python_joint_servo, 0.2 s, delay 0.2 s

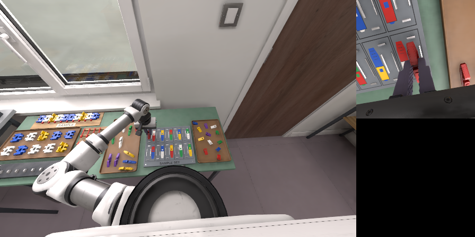R joints -78 74 100 113 109 87 143, 653 146 57, 0 1 -100, 0 100 1, 11. Torso joints 635. Base. Camera 244 -5 719, 61 -4 -79, -6 -100 0
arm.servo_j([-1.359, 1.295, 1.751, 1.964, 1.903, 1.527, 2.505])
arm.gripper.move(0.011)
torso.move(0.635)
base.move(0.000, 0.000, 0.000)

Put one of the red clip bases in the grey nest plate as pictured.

arm.servo_j([-1.363, 1.274, 1.781, 1.938, 1.921, 1.494, 2.523])
arm.gripper.move(0.000)
